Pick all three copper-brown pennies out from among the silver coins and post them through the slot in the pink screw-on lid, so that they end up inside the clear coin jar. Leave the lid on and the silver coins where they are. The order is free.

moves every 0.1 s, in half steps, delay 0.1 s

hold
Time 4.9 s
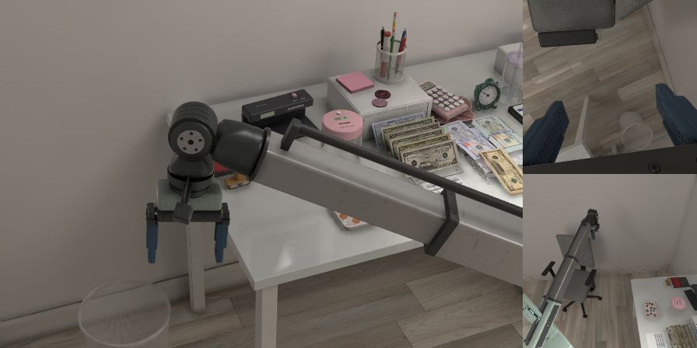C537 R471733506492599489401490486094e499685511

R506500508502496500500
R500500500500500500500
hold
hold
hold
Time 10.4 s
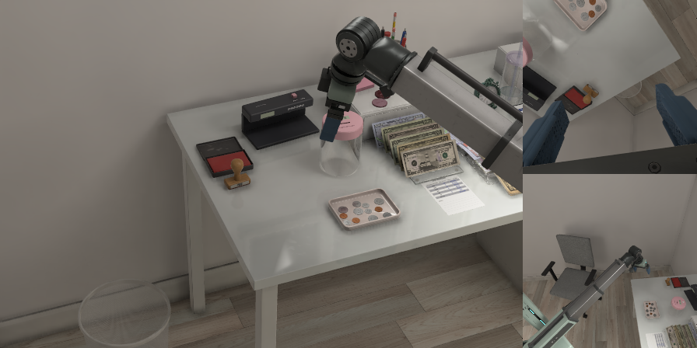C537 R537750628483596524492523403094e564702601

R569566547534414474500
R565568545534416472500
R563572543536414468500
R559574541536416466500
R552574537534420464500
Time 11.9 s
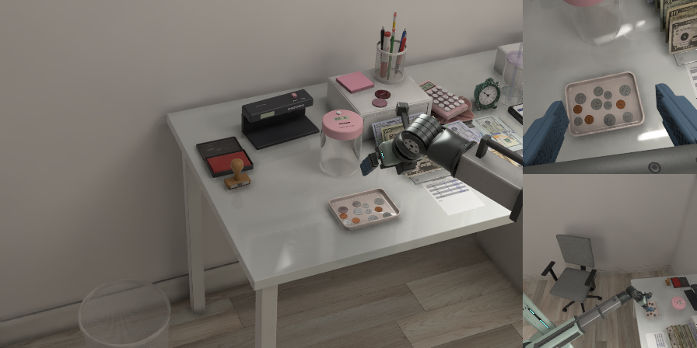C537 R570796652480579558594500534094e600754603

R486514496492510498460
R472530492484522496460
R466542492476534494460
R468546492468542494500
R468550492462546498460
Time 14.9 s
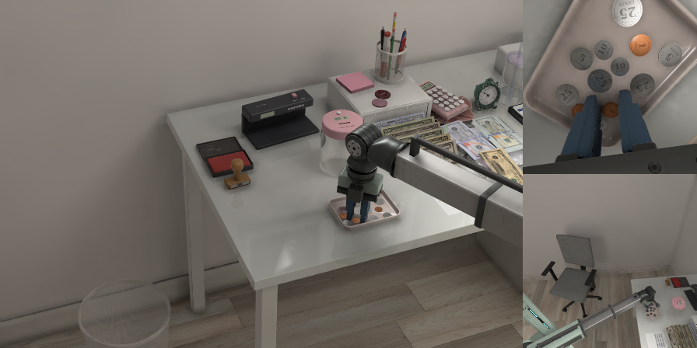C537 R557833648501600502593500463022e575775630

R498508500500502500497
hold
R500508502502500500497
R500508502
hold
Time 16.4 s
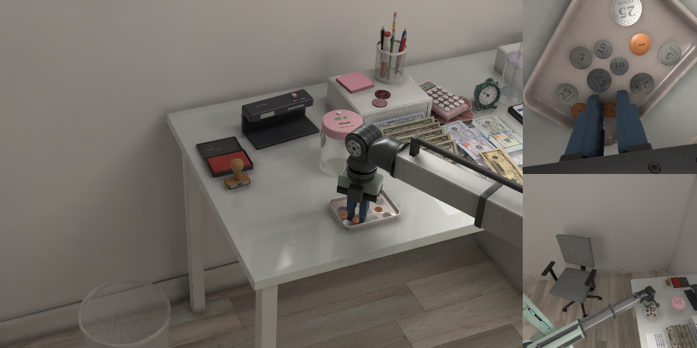C537 R557833648501600502593500463018e575775630

hold
hold
hold
R500498504
R502496506
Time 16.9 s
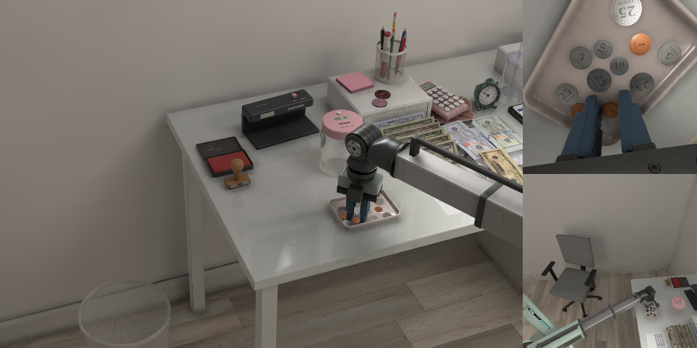C537 R557833648501600502593500463022e575775630

R502500504
R500506500
R500506500500500500497
hold
hold
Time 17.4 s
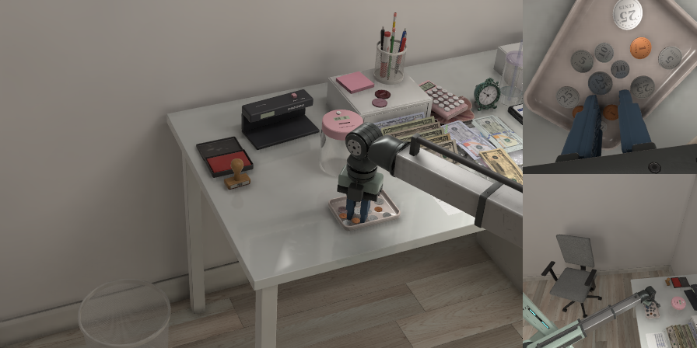C537 R557833649501600502593500463022e575775631

hold
hold
R500502500502500500497
hold
R500504500500500500500
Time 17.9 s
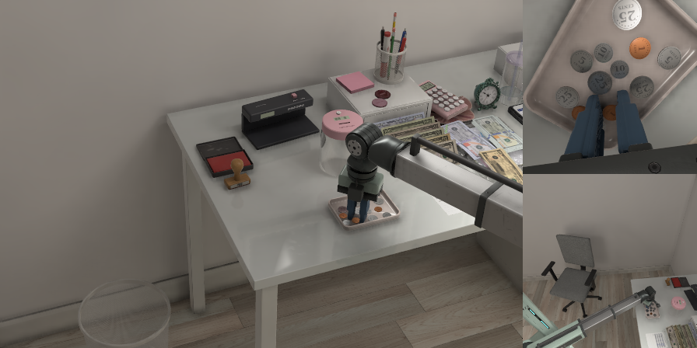C537 R557833649501600503593500463018e575775630

hold
hold
R500500500
hold
hold
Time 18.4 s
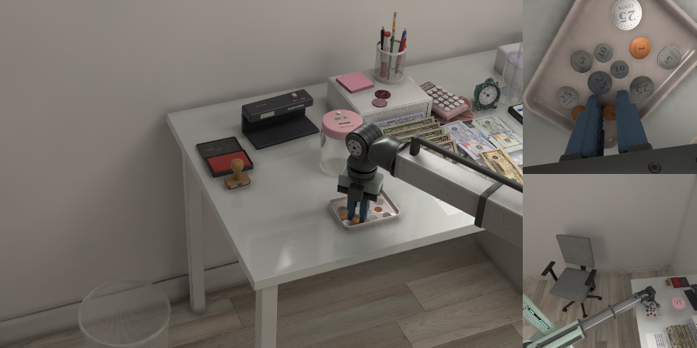C537 R557833649501600502593500463018e575775630

hold
hold
hold
hold
hold
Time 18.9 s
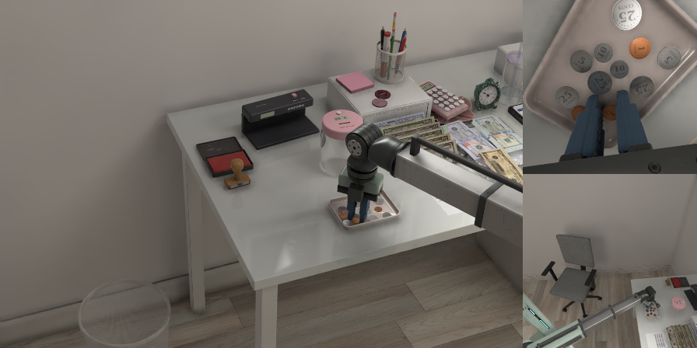C537 R557833649501600502593500463018e575775630

R500500500500500500504
hold
hold
hold
hold
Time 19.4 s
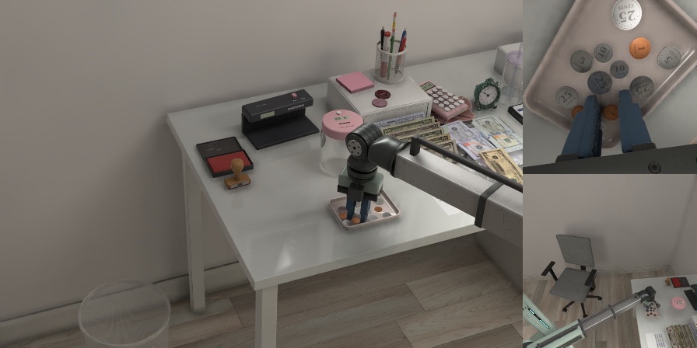C537 R557833649501600502593500463022e575775630

hold
hold
R500498500
R498496498
R498500498
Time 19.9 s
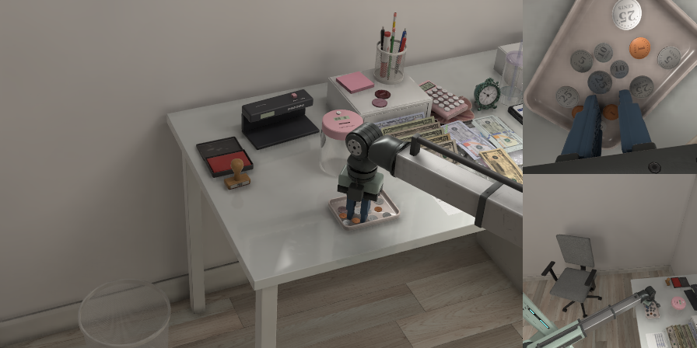C537 R557832649501600502593500463022e575775630

R500506500
R500506500500500500497
hold
hold
R500504500500500500497
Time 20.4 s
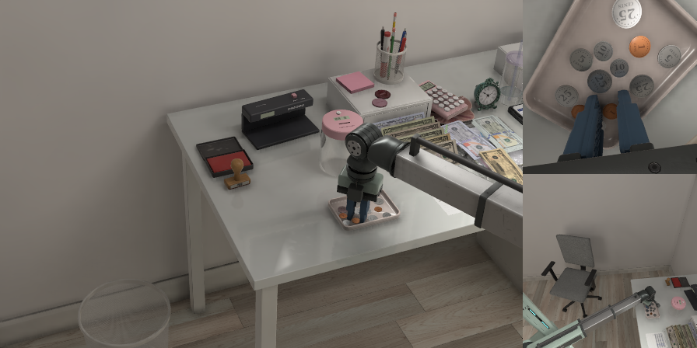C537 R557833648501600502593500463019e575775630

hold
hold
hold
R500504500500500500497
hold
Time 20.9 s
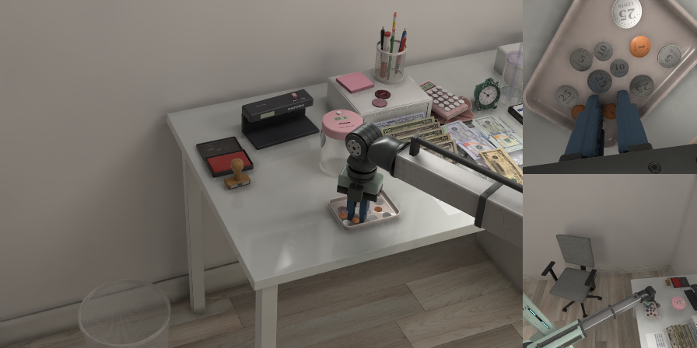C537 R557833648501600502593500463018e575775630

hold
R500482502502500500500
R500460506506498498500
R498442512512490496500
R496434520520484492500
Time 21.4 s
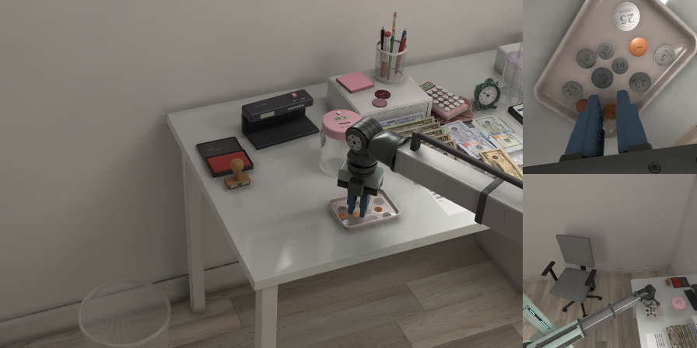C537 R557827649502600505593500464018e575771630

R494432528526482492500
R492438534528480492500
R492444538530478492500
R493450540532478494500
R493458542532478496500
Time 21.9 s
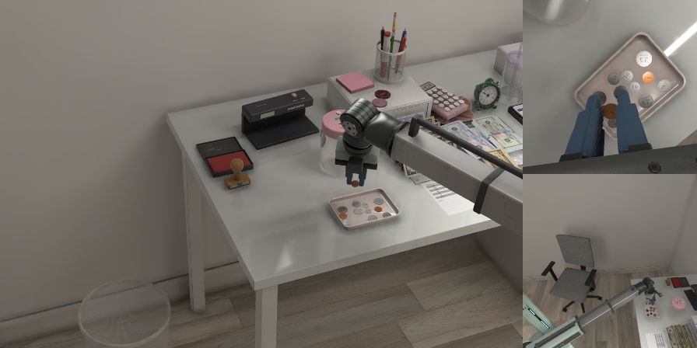C537 R555810658506595531598500482018e571758625

R493460540530480496500
R493464540530480498500
R493468540530480500500
R495472540530480500500
R494474538530480502500
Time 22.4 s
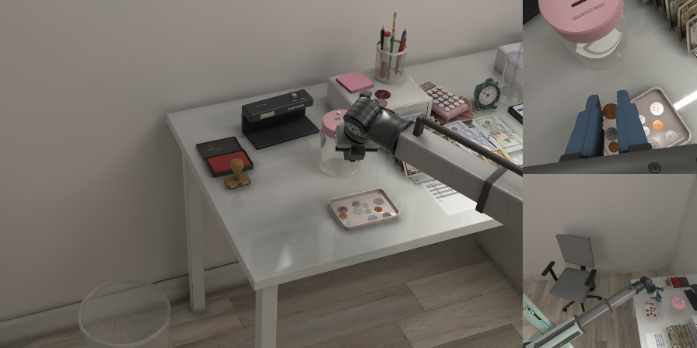C537 R553800669499582557600500502018e572755621

R494478538528482504500
R492480538528484504500
R492480538530484504500
R494482538530484506500
R496484538528484506500
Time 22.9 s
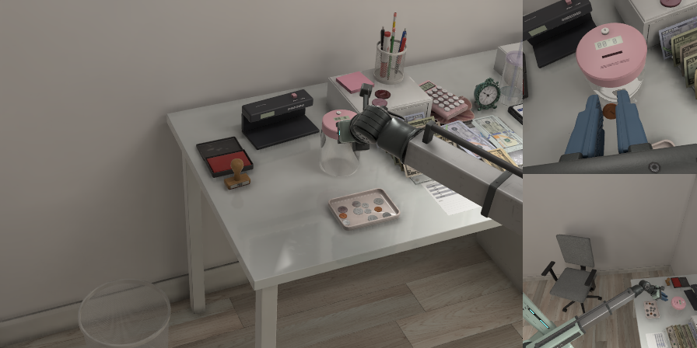C537 R551794680486563576598500519018e578758620

R496486538528484506500
R494488538528486508500
R494490536528488510500
R494492538530490510500
R496496536528494510500
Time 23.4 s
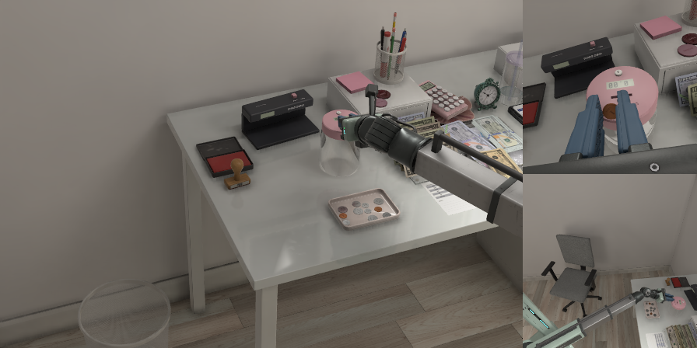C537 R550790690471540587595500531018e584767623

R494498532528496510500
R494502526526498510500
R496506522520500508500
R498508514514500506500
R498506506510500502500
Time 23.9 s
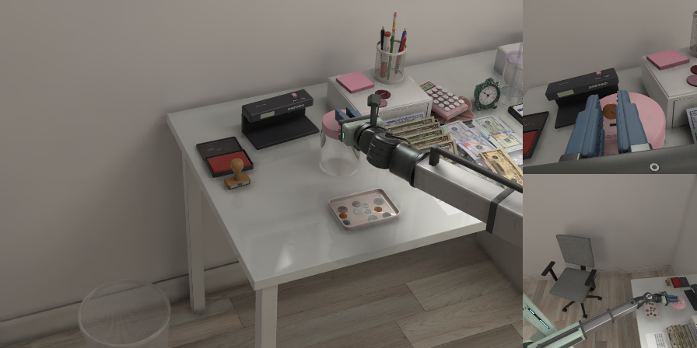C537 R549791698467517593594500534018e586779627

R500500502
hold
hold
hold
hold
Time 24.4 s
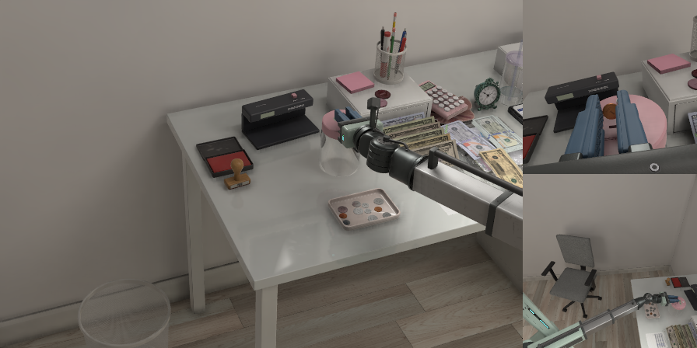C537 R548791699467514593594500534018e586782628

hold
R506504502500502502500
R510506504500504502500
R508508504500506500500
R504508502
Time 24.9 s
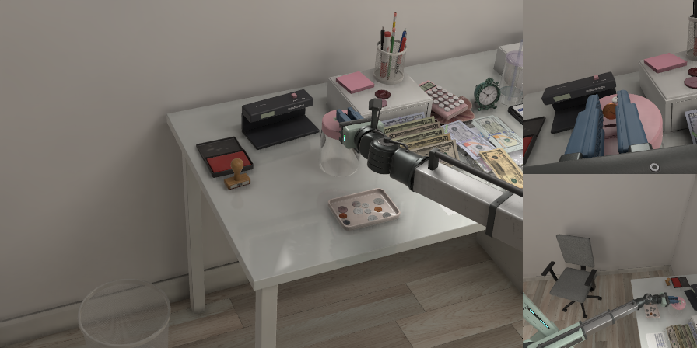C537 R550792699468513594595500532018e586783628

hold
hold
R502500500
hold
hold
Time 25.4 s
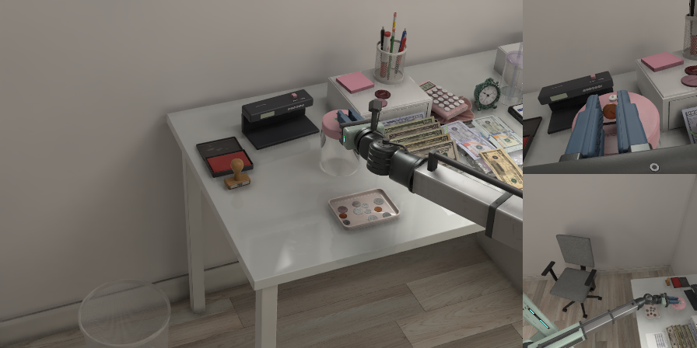C537 R550793699470513594595500531018e586783628

hold
hold
hold
R498500500498504500500
hold
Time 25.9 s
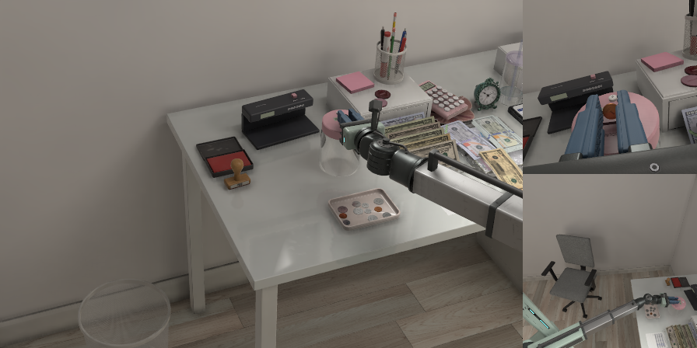C537 R550793699470514594595500530018e586783628

R498500500500502500500
hold
R500500500
hold
hold
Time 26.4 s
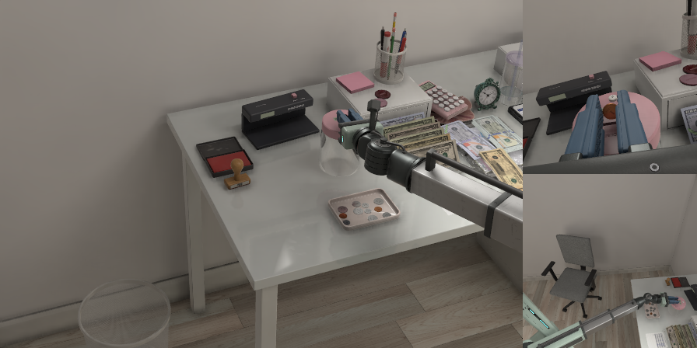C537 R550793699472514595596500529018e584783628

hold
hold
hold
R500504500
R500508500
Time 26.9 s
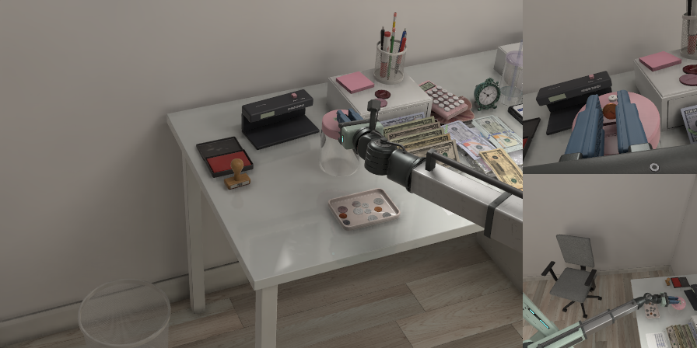C537 R550793699472514595596500529018e584783628

R500508500502500498500
R500506500
R500504500
R500504500
R500504500
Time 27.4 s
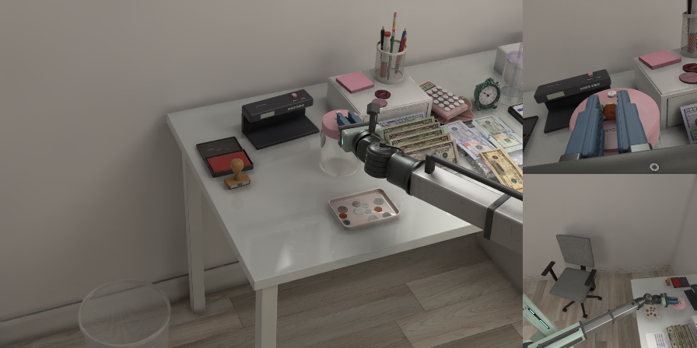C537 R550795699472513595596499529018e584785627

hold
hold
R500500500500500502504
hold
hold
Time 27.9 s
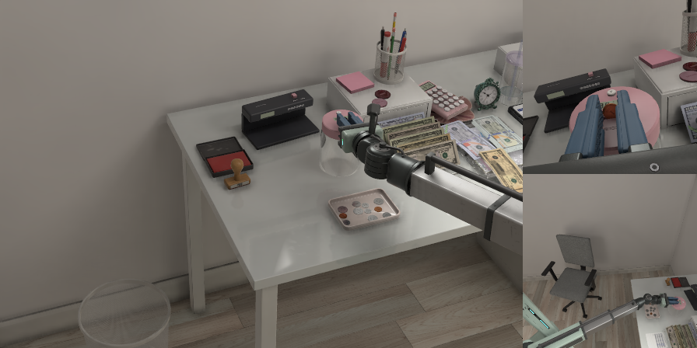C537 R550795699472513595596500529018e584785627

hold
hold
hold
hold
hold
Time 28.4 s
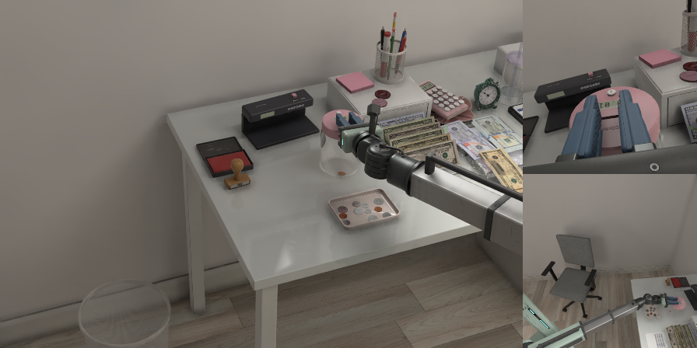C537 R550795699472513595596500529022e584786627

hold
hold
R500494498
R502486494498502500500
R510476480490504496500
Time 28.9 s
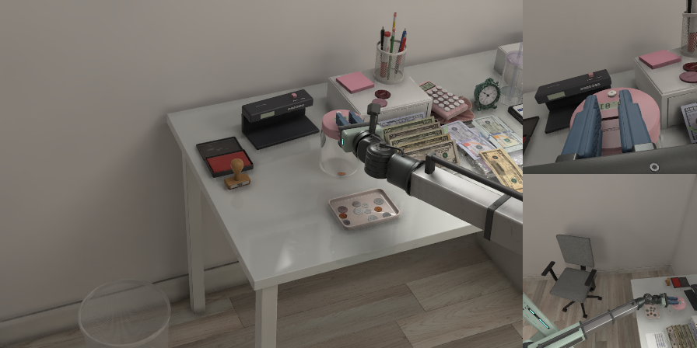C537 R550794699472513595596500528022e584785627

R518472462478504494500
R527490440464506490500
R537516420452508489500
R543548409446510489500
R547572403442510487500
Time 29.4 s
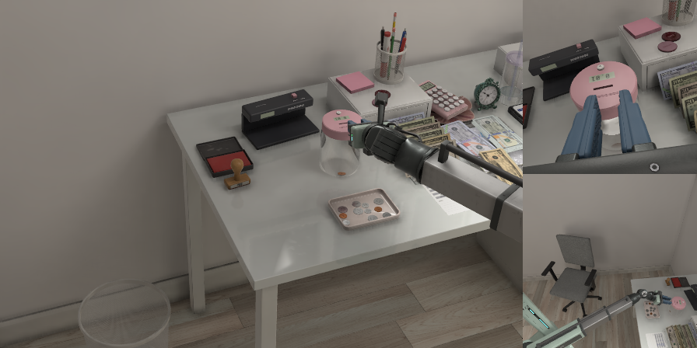C537 R558793684480544587597501522022e587770618

R545588407442510489500
R543598413444510491500
R533598434454510493500
R525592452462508494500
R516572472474504496500
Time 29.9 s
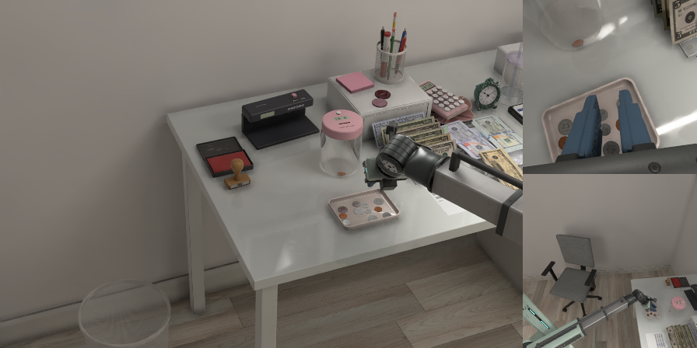C537 R569818661492581558599500514022e592770611

R510550488486502498500
R504528496494502498500
hold
hold
hold
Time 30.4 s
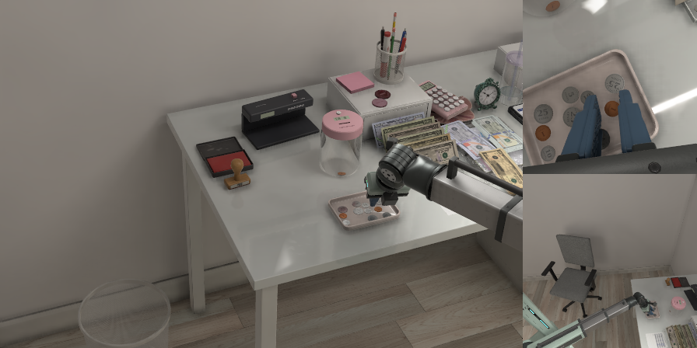C537 R570827658494587550599500512022e592777613

hold
hold
hold
R490502502500500506500
R478506504498500510500
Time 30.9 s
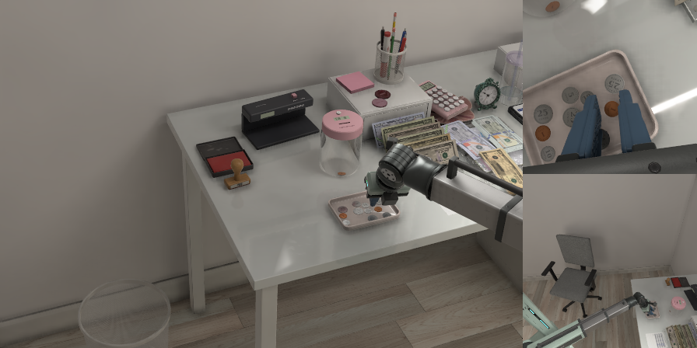C537 R570827659494587550599500512022e592777613

R478508504498500510500
R484510502498500508500
R492514500500500504500
R496516500
R500510500
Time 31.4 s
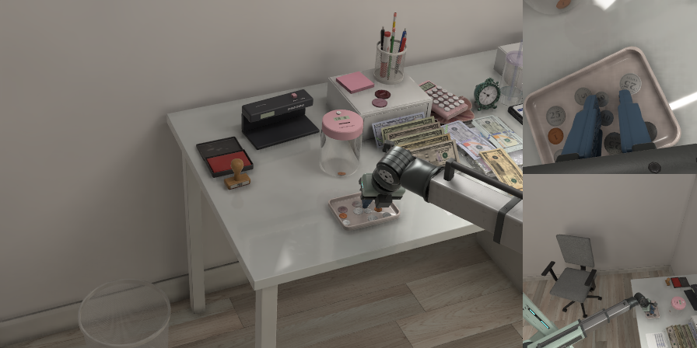C537 R566830659488586549599507512022e591779614

hold
R504502498
R508502496
R512504494
R510504494
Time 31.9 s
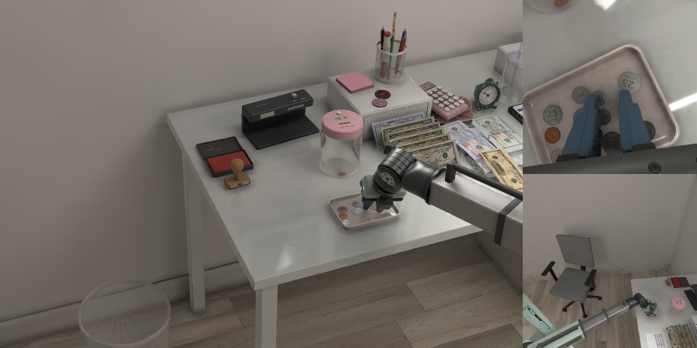C537 R567831659488586549599507512022e592780614

R508502494
R506500498494500498500
R510498502470500492500
R514496504444498487500
R516498502438498485500
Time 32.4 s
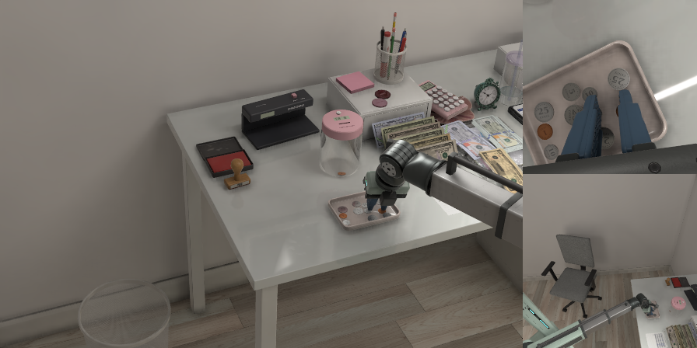C537 R569830658491593536599505511022e593777618

R518502500442498485500
R510502498464498490500
R504500500
hold
hold
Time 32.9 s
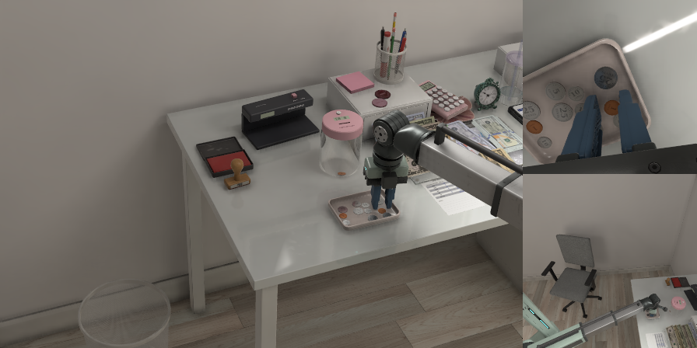C537 R572831658500600502599500512022e589773638

hold
hold
hold
R500506500
R502512498
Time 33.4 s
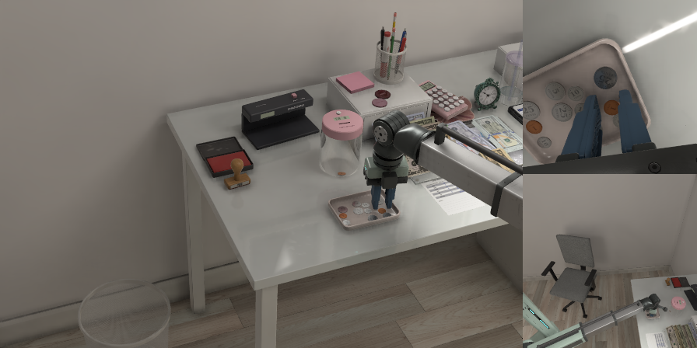C537 R572831658500600502599500512022e589773638

R502512498
R500510500
hold
hold
R500504500500500500497
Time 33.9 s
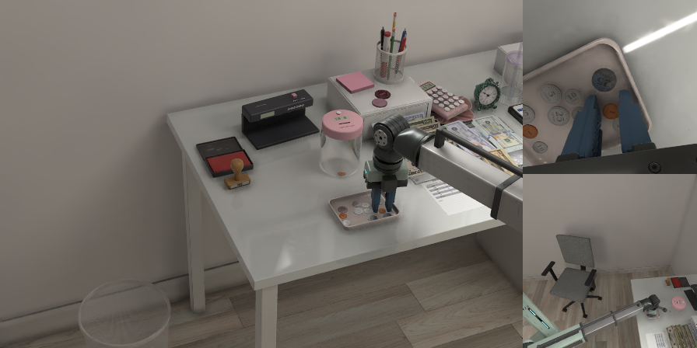C537 R573833658500600502599500512022e590775638

hold
hold
hold
R500504500502500500497
hold
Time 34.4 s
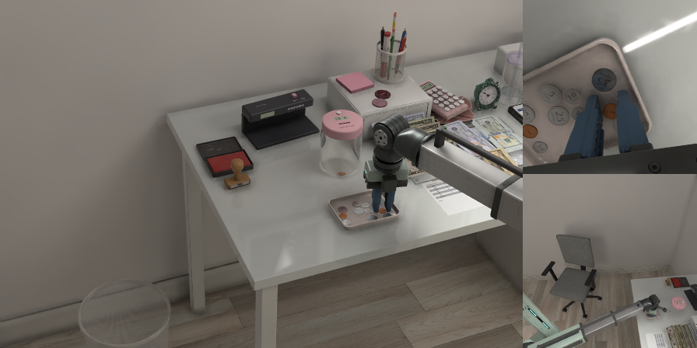C537 R573833658500600502599500512018e590775638

R500504500500500500500
hold
hold
hold
R500500500
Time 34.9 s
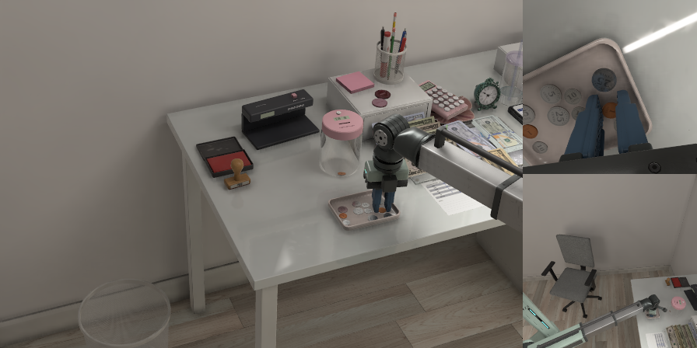C537 R573833658500600502599500512018e590775638

hold
hold
hold
R500500500500500500504
hold
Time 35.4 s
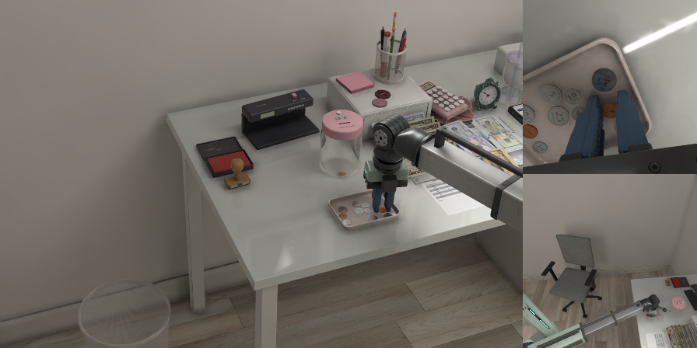C537 R573833658500600503599500512018e590775638

hold
hold
hold
hold
R500498502
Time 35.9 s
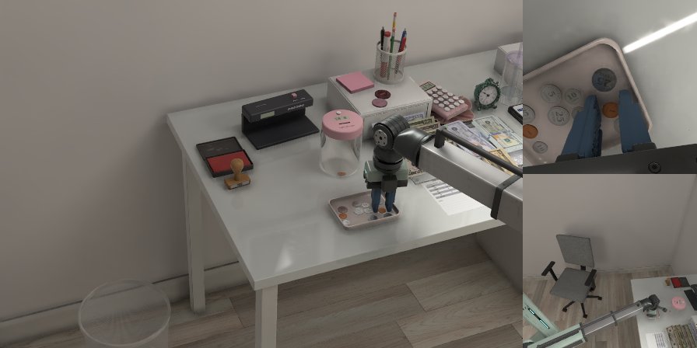C537 R573833658500600503599500512022e590775638

R500498504
R500500502
R500504500500500500497
R500506500
hold
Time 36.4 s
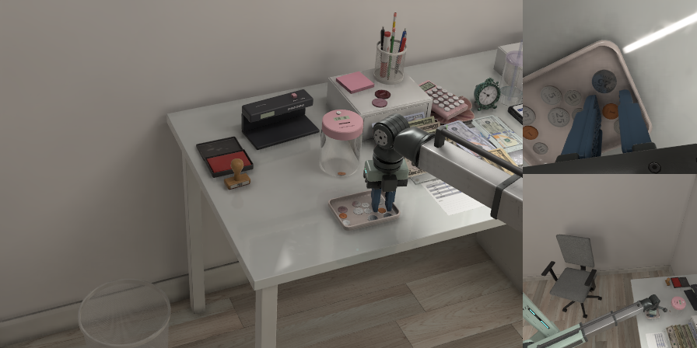C537 R573833658500600503599500512022e590775638

hold
R500504500500500500497
hold
hold
hold
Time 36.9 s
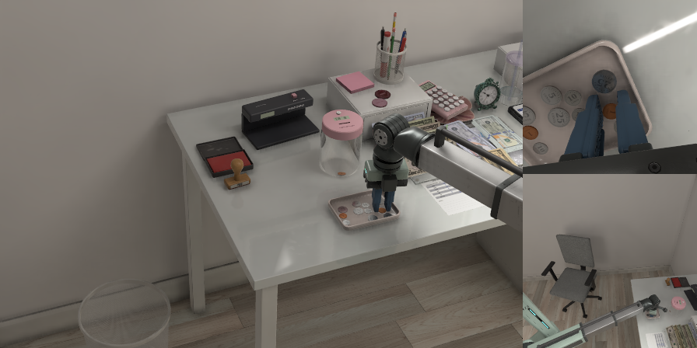C537 R573833658500600502599500512018e590775639

R498482502502500500500
R496460506506500502500
R494440510514498502500
R490432516522496502500
R486430524530494504500
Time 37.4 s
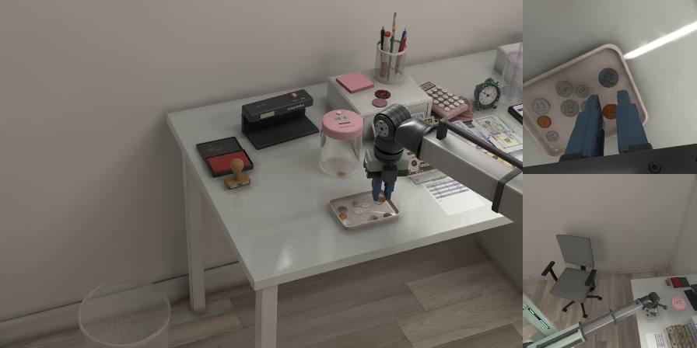C537 R571823660499600510599500513018e589768637

R484438530532494506500
R482446534532496506500
R480452534532496506500
R480458534532494506500
R480460534532494506500
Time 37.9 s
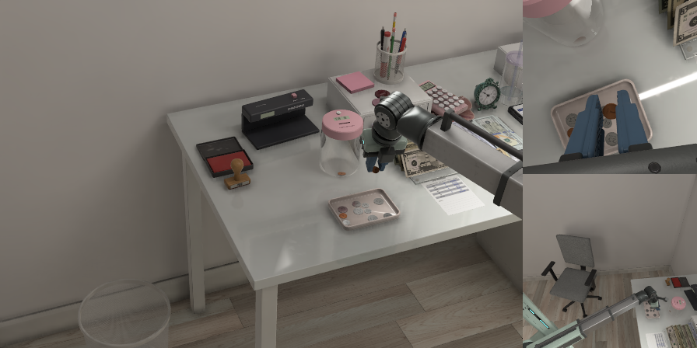C537 R567807669493592538598500518018e589757630

R480464534532496506500
R480468536532496506500
R480472538532496508500
R482476536532496508500
R480476536532494508500
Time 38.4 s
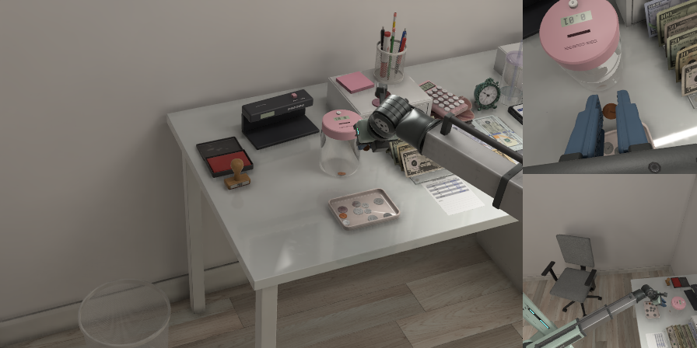C537 R561798679485576564598500522018e588756625

R480478536532494508500
R480480536532496508500
R480484534532496508500
R480486534532496510500
R482488534532496510500
